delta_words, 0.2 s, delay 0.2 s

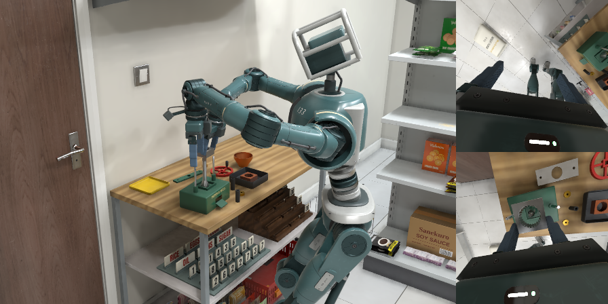R -78 668 1789, -22 97 13, 51 0 86, 56. L -97 550 1419, 0 100 0, 11 0 99, 110. Base. Camera 904, 0 35 93, 100 0 0

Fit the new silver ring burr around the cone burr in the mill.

R down 61 tipaway 0 close 10 L right 0 B500500500
